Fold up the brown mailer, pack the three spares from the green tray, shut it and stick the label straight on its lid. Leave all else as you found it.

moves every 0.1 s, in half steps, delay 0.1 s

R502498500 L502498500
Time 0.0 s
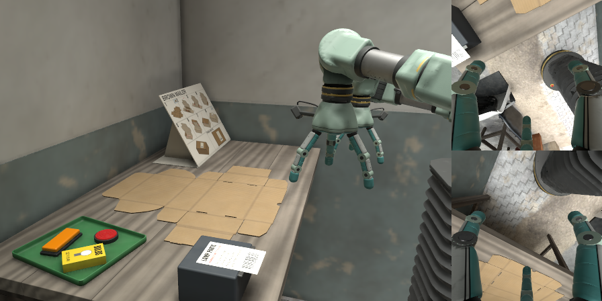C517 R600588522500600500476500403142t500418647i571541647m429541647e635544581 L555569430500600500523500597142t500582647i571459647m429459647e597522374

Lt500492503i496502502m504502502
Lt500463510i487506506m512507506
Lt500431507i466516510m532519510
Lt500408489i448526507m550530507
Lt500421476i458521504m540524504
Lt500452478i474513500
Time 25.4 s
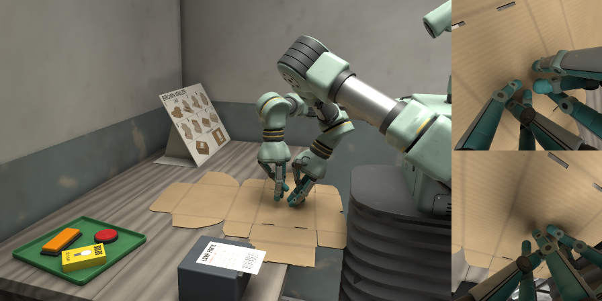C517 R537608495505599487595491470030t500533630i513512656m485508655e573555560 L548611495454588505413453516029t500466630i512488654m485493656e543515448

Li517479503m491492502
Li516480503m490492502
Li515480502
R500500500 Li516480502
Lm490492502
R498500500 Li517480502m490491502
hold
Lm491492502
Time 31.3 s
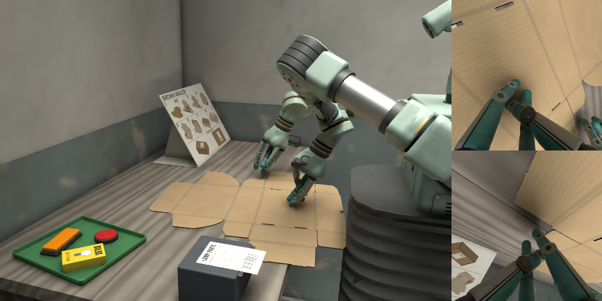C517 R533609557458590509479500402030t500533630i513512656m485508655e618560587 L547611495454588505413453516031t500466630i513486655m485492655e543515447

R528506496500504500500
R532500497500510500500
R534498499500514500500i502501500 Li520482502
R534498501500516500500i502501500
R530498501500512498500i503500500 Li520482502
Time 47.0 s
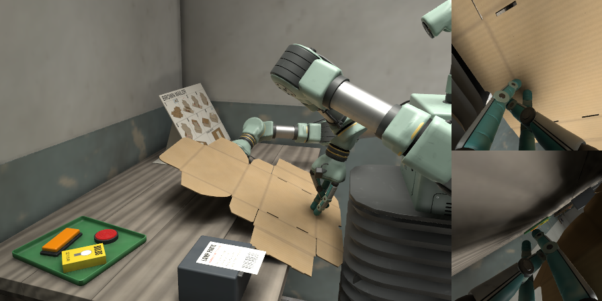C517 R499610537450545426508417444030t500534630i513512655m485508655e599584574 L563614488468595503406468509030t500466630i513487655m485493655e540519447

hold
hold
R502498498 L502496498m497494501
L504490498500498500500
L504486496
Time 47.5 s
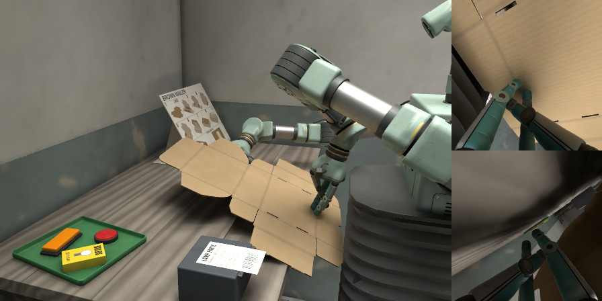C517 R499610536450545426507417445030t500534630i513512655m485508655e598584574 L563614488468595503406468509030t500466630i513487655m485492655e540519447

L504482496
Rt500499501 L496484498498498502500m500501500
L488484501499500506500m502504500
L470490506499500512500m502505499
Rt500501499 L459494509499502516500
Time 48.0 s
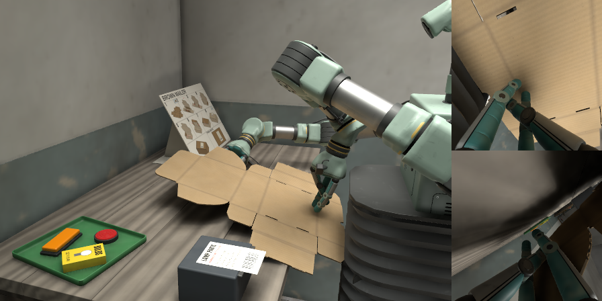C517 R499610536450545426507417445029t500533631i513512655m485508655e599584574 L563612488468595502406467508032t500466630i513487655m483489656e541517446

L449496512500502518500
L447498512500502518500
L455502510499502516500
L466506507499502514500m500501500
Rt500501499 L476516502m498503500
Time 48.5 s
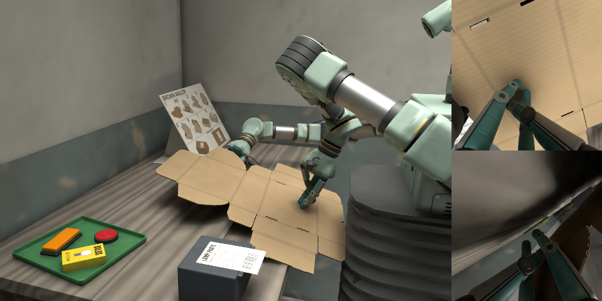C517 R499610536450545426507417444029t500533631i513512655m485508655e599584574 L554611491457590502410457510029t500466630i513487655m488490654e543514447

L484522499i499501500
Rt500502498 Li501502501m496502501
hold
Ri499501500 L486522503m497500501
Lm495498502
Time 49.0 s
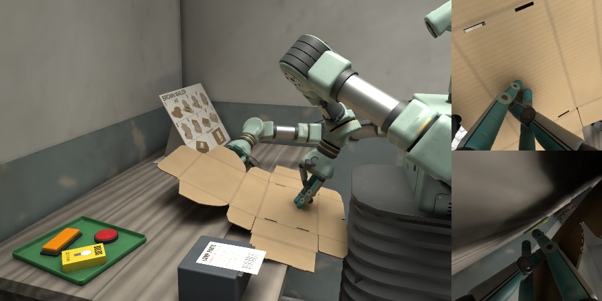C517 R499610536450545426508417444029t500533630i513512655m485508655e598585574 L552611491455589501411455511026t500466630i510488655m487494654e543515448

Rt500502498 Li504501500m494498502
Lm493497502
Li504501500m495497501
L490510499i505501501m494496502
L494498499504500502500i504501501m493495502
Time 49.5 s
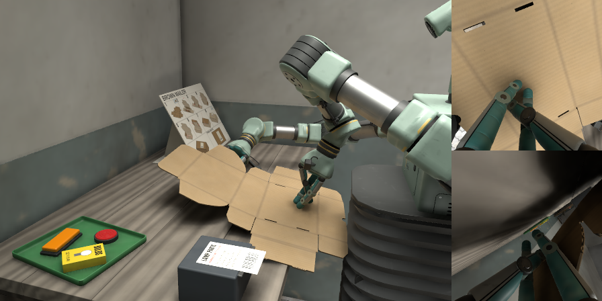C517 R499610536450545426508417444030t500534630i512513655m485508655e598585574 L552611491455589501411455511026t500466630i511488655m488496655e543515448

R500498498500500500500 L492488499504500500500m493494502
L490482497i504502501
L488486499502500498500i501500500m491497501
R504494498 L488492499i499499500m491497501
L490504501i498499500m498500500
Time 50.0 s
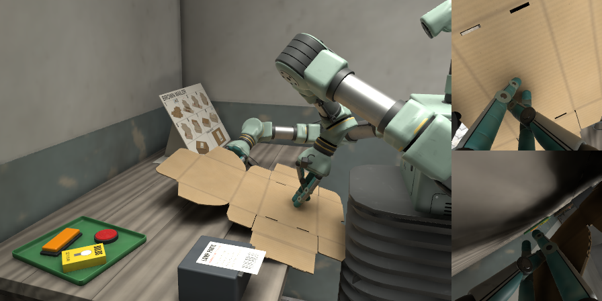C517 R498610536450545426508417445030t500534629i512513655m485508655e598585574 L550609491456590502411456510033t500466630i515489656m483490656e542513446

L494512499i498499500m503502499
L496520498
L498524496m503503499
Rt500501499i501499500 L496528494500498500500m503503499
L496530494i502499500
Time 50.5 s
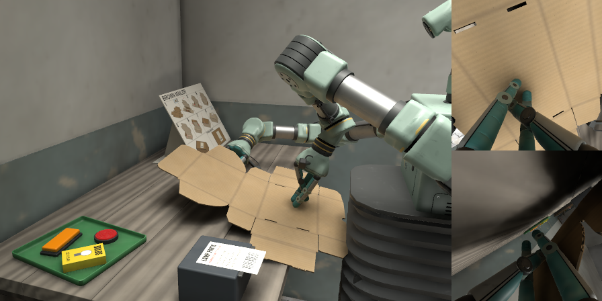C517 R499610536450545426508417445030t500534630i512513655m485508655e598584574 L550610492457590503410457510031t500466630i513487656m484492655e541515446

L494530495i501498500m503500500
Li501497500
Ri500501500 L490524497i501495501
Li502493501
Rt500503498 Li502492501m503495500
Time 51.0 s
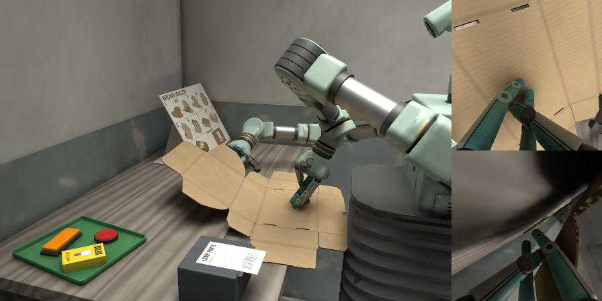C517 R499610536450545426508417445029t500533631i513511655m485508655e598585574 L550612492457590502410457509026t500466630i511493654m484497655e541516446

Li503490502m503494500
R504488496500498504500i500501500 Lm503493500
R507466489501492512500t500503497 Li503489502m503492500
R515444483504484520500t500502498i500501500 Li502489501m502492500
R520436480510476523500t500503498 Li504487501m501492501
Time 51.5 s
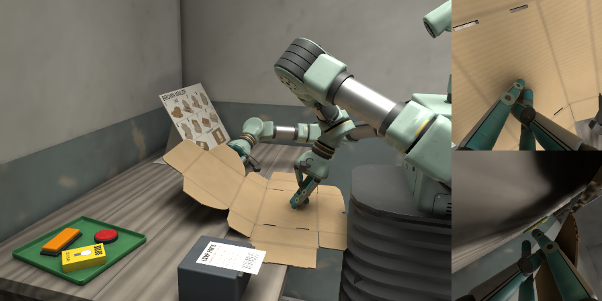C517 R499609536450544425510417445029t500533630i513512655m485508655e599585574 L550612492457590502410457509025t500466630i510493655m486495655e541516446

R526438480516468525500i499501500 Li504486501m501491501
R529448484522460526500 Li505485501m501491501
R531454485526454528500t500504496 Li505484501m499490501
R533462485528452526500t500502498 Li505483501m499490501
R535466485528450524500t500501499 Lm498489501
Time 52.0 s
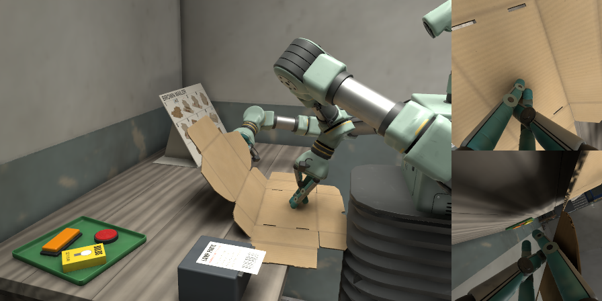C517 R505596532461544419541430442031t500536628i512513655m485508655e597577576 L549612492457590502410456509024t500466630i510493655m487495655e541516446

R537470483528448522500 Li506482501
R539470483528448522500t500499500i501499500 Li506482500m499489501
R543472480530448520500t500499500 Li507481500m498489502
R547476480530448518500 Li507481500
R552478478529446516500t500501499 Li506482499m498489502
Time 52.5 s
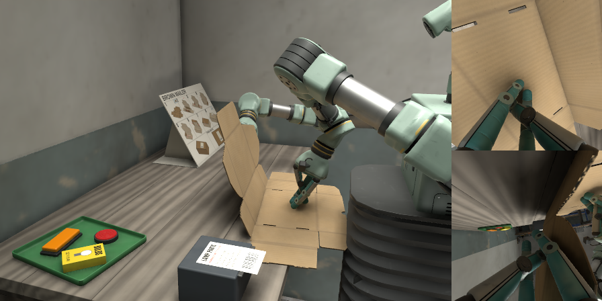C517 R512591529481555419568447449030t500534629i513512655m485508655e593569575 L549612492456590502410456509026t500466630i511491654m486493655e541516446

R548482480527452512500 Li505482500
R535488485519468506500 Li505481500m496490502
Rt500501500 Li503483501m492488502
Lm489487502
R502498498 Li503484502m492489502
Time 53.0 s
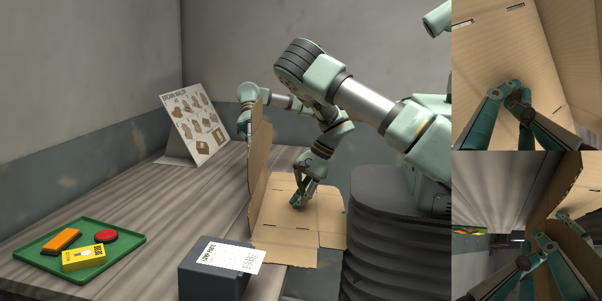C517 R521588526499567425584460463030t500534629i513512655m485508655e590562575 L549612492456590504411456509028t500466630i513487652m490493655e541516446

Li503484503m491488502
R502500496t500499501 Li504485503
R515510483506488503500 Li504485503m491488502
R531526467513474507500 Li506484504m491488501
R536544453517468509500t500498501 Li506484504m491487501
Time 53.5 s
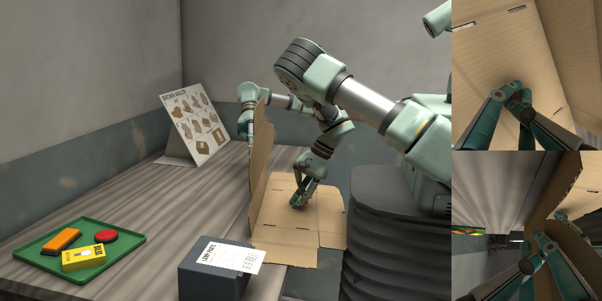C517 R522589526501568426585461465030t500534630i513512655m485508655e590562575 L549612492456590502410456509027t500466630i511488653m488494655e541516446

R528558446515470509500t500498501 Li510482504m491487501
R511564441515478511500t500499500 Li509483502m491488500
R501562436517484513500t500501500 Li508484502m490489500
R500548428525488512500t500498503
R501532422533488511500t500499502 Li509483502m489490501
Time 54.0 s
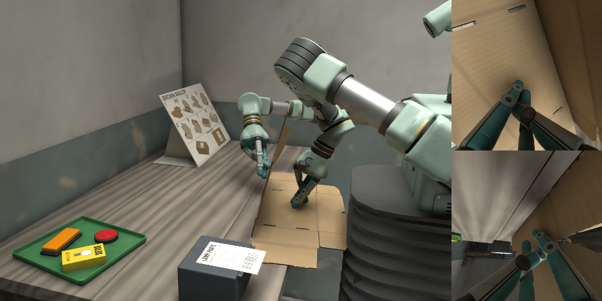C517 R526601515508576436593471478030t500533630i513512655m485508655e588565573 L549611492457590502410457509028t500466630i509489655m486490654e541516446

R507506415541486507500t500501500 Lm486488502
R511486413548484504500 Li511482502m492493502
R519472410552484500500 Li512482502
R523470414554486500500t500501499 Lm493494503
R534484431546490502500i500503500 Li513482502m494495503
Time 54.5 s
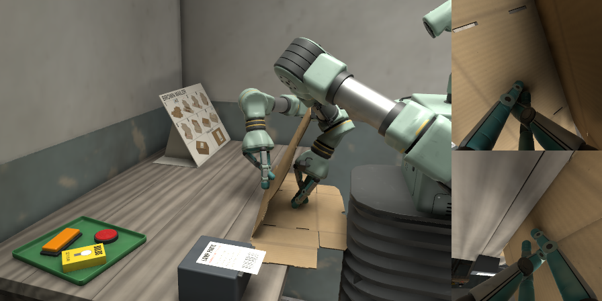C517 R528602499511592463596481481028t500533631i513509655m485508655e577559565 L549611492457590502410457509029t500466630i508489655m483489653e541516446

R544504452537496505500i499505500 Li514482502
R546518472525500508500i500506501 Lm493496503
R541524481517500507500t500503497i499507501 Li514481502
R533524485510500503500t500504496i500508501 Li515481502m488494503
R527526488t500506495 Li514480501m489496503
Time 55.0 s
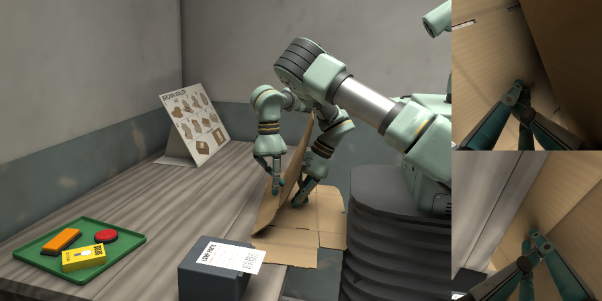C517 R534603492507599484598490480024t500530633i511506655m485508655e571551558 L550611492457590503410457509027t500466630i510490655m487491655e541516446

R527530488504502498500i500510501
R529534488504502500500i501511501 Li515479501m490496503
R527534488t500508493i502513501 Li515478501m488496502
Li515477501
Ri504515502 Li516476500m487496502
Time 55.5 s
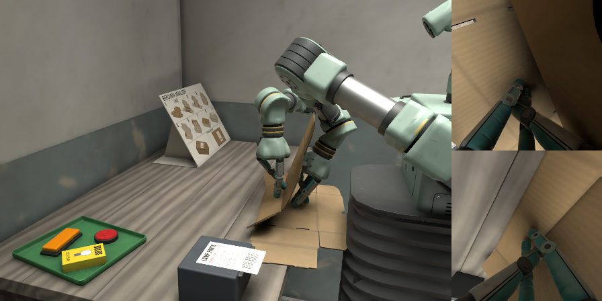C517 R535604492505599487598492480023t500529634i510506654m485507655e570551558 L550611492455589503411455510025t500466630i510491655m488493655e541516447

R523526488t500508492i505517502 Li515476500m487495502
Rt500509492 Li514477500m487494502
Rt500509491i505519503 Lt500501500i515476501m487493502
Rt500512488i505519503 Li512477502
R519522488t500511489i505520503 Lt500501501m486492502
